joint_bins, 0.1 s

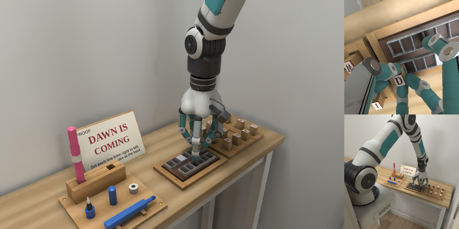R joints -2 52 97 -2 31 -27, 605 13 44, 0 -2 -100, 87 50 -1, 12, tips 0 -15 145, 57 -19 151, 8 9 144, -8 13 145, -27 -9 144. Torso joints 767. Base. Camera 118 361 420, 78 -43 -45, -47 -88 1

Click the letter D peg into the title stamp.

128 130 127 128 128 128 0 128 128 128 128 128 128 128 128 128 128 128 128 128 128 128 128 128 128 128
